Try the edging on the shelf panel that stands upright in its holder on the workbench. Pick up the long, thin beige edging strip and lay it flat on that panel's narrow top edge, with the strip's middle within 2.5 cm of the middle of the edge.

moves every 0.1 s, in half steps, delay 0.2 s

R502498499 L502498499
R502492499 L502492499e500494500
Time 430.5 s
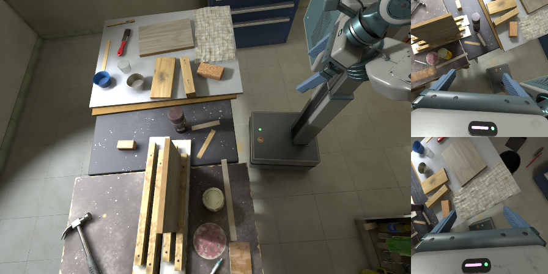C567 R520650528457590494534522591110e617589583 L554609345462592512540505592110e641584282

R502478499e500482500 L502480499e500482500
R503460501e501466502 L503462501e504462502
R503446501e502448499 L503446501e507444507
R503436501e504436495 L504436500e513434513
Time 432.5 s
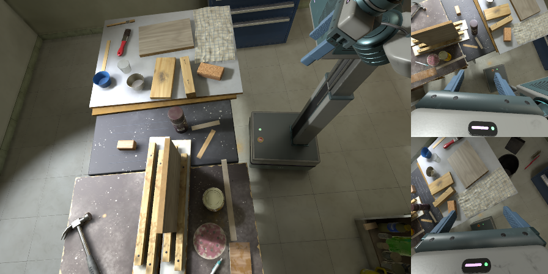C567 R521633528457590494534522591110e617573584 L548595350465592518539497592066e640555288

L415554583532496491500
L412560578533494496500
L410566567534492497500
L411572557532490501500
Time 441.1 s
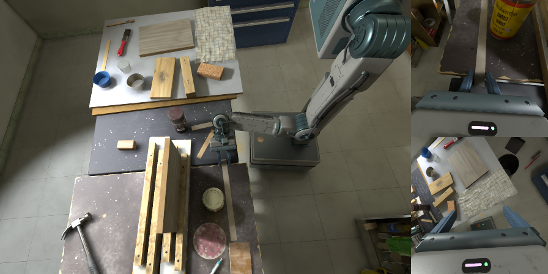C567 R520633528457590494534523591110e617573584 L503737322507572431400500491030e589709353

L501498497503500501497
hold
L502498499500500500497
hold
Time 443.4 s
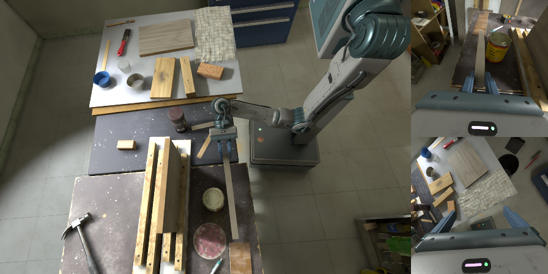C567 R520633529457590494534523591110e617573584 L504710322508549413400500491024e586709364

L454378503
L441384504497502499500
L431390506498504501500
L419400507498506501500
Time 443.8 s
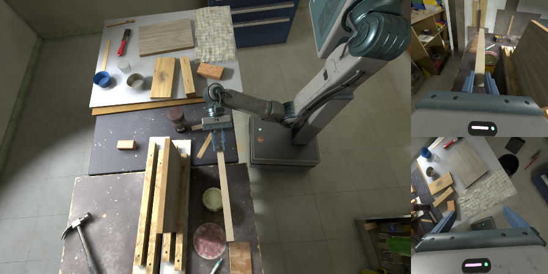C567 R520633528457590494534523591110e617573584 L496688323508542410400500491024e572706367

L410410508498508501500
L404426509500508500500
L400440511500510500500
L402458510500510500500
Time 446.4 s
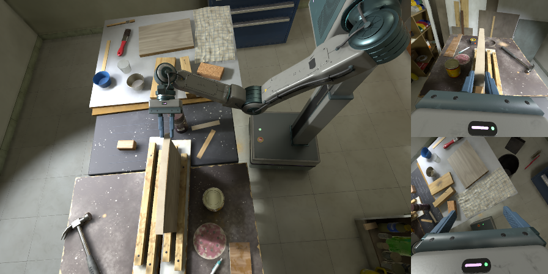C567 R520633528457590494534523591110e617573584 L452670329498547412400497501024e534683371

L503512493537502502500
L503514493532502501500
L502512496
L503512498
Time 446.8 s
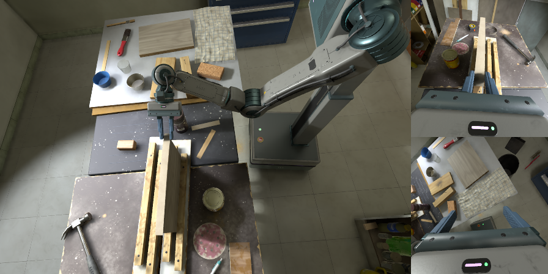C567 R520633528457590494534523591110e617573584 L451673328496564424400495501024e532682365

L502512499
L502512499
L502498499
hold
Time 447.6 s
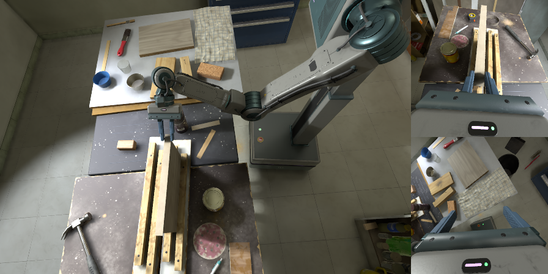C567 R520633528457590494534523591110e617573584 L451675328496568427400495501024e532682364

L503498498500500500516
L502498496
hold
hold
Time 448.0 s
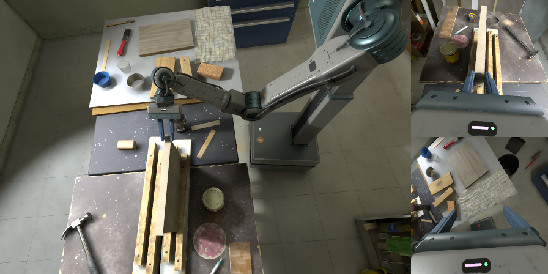C567 R520633528457590494534523591110e617573584 L452675328496568427400495501024e532682364

hold
hold
L503496501
L504488510498498501500
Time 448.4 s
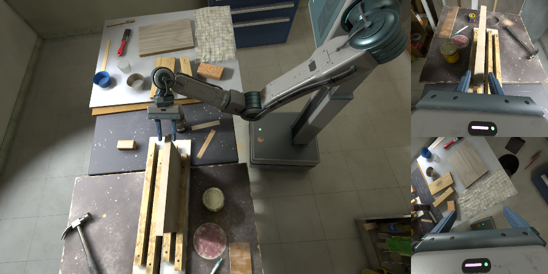C567 R520633528457590494534523591110e617573584 L451674328496568427400495501040e532682364

L502476522498498504500
L504466540497498507500
L504462554496500509500
L505462563495500508500
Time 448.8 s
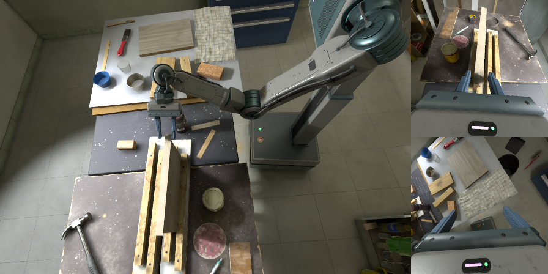C567 R520633528457590494534523591110e617573584 L451671332495567426400493500040e532681368

L503464564494500506500
L504470554
L501478539496500500500
L501488521
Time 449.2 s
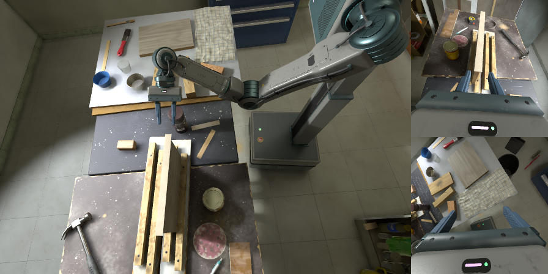C567 R520633529457590494534523591110e617573584 L452665343492565424401489500040e531680379

hold
hold
hold
L503498498
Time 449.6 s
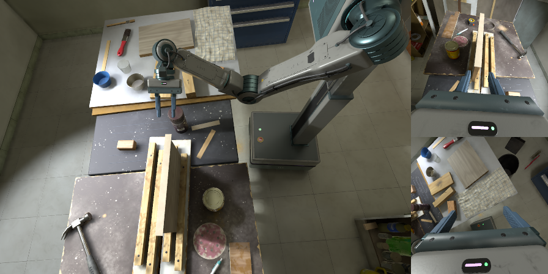C567 R520633528457590494534523591110e617573584 L452664346493564423401489501040e531679382

hold
hold
L503498498
hold
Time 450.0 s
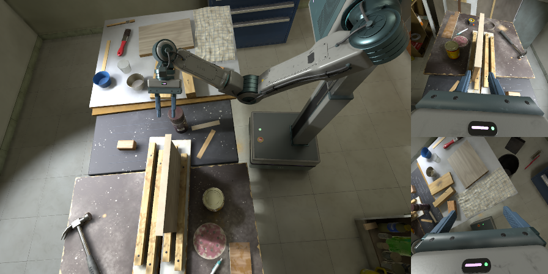C567 R520633529457590494534523591110e617573584 L452664346493564423401489501040e531679382

hold
hold
L503498498
hold
hold
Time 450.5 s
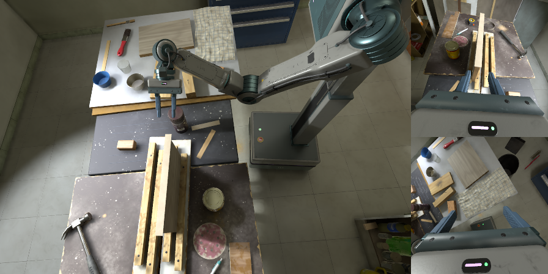C567 R520633528457590494534523591110e617573584 L452664346493564423401489501040e531679382

hold
hold
hold
hold
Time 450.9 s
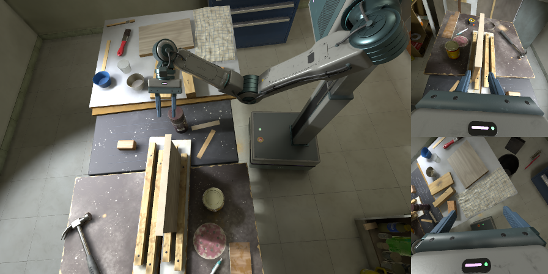C567 R520633529457590494534523591110e617573584 L452664346493564423401489501040e531679382

hold
hold
hold
hold
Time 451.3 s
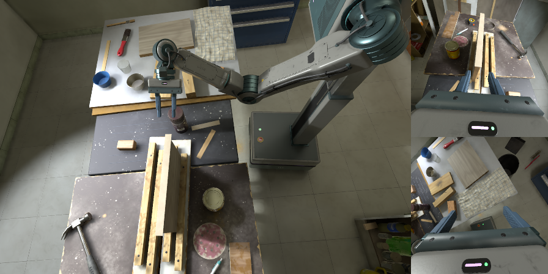C567 R520633528457590494534523591110e617573584 L452664346493564423401489501040e531679382

done
